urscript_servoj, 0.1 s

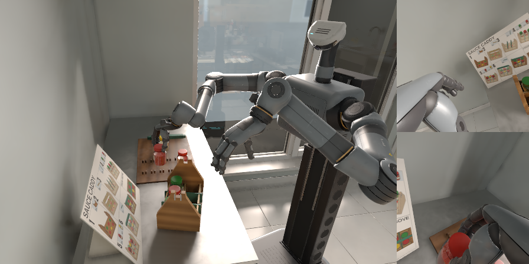R joints 68 60 -74 100 50 -97 135, 652 -272 222, 20 4 -98, 23 -97 1, 40, tips 16 14 124, 26 71 125, 6 70 125, -13 42 57. L joints 52 60 -26 123 58 -99 55, 569 188 398, 0 0 -100, -100 0 0, 96, tips 17 13 122, 29 -106 123, 6 -107 125, -18 -107 121. Torso joints 706. Camera 947 724 811, -39 -80 -45, -90 43 2
servoj([1.1845, 1.0463, -1.2849, 1.7471, 0.8642, -1.6986, 2.3646]) # right
rq_move(148) # right
set_thumb([0.016, 0.014, 0.124]) # right
set_index([0.026, 0.071, 0.125]) # right
set_middle([0.006, 0.070, 0.125]) # right
set_ring([-0.013, 0.042, 0.057]) # right
servoj([0.9076, 1.0530, -0.4548, 2.1435, 1.0089, -1.7302, 0.9672]) # left
rq_move(0) # left
set_thumb([0.017, 0.013, 0.122]) # left
set_index([0.029, -0.106, 0.123]) # left
set_middle([0.006, -0.107, 0.125]) # left
set_ring([-0.018, -0.107, 0.121]) # left
set_torso([0.706])

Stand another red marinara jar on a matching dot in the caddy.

servoj([1.2270, 0.9413, -1.3069, 1.7344, 0.8622, -1.7305, 2.4075]) # right
rq_move(188) # right
set_thumb([0.019, 0.039, 0.119]) # right
set_index([0.025, 0.058, 0.121]) # right
set_middle([0.006, 0.057, 0.120]) # right
set_ring([-0.013, 0.041, 0.057]) # right
servoj([0.9001, 1.0551, -0.4532, 2.1491, 1.0070, -1.7268, 0.9689]) # left
set_torso([0.708])
